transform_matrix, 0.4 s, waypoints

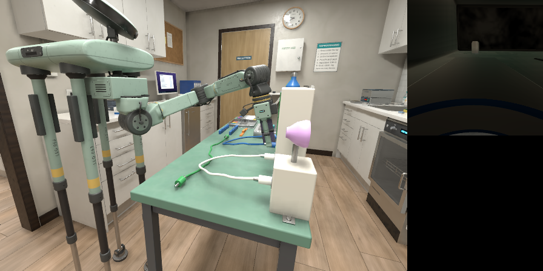R 762 104 948, 24 1 -97, 1 -100 0, 20. Base. Camera 796 -627 1154, -37 89 -26, 93 38 0
matrix: 0.970 0.013 0.245 0.762 0.012 -1.000 0.005 0.104 0.245 -0.002 -0.970 0.948; gripper: 0.020
base: 0.000 0.000 0.000

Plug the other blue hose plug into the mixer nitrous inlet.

matrix: 0.966 0.013 0.260 0.760 0.013 -1.000 0.004 0.104 0.260 -0.001 -0.966 0.948; gripper: 0.034
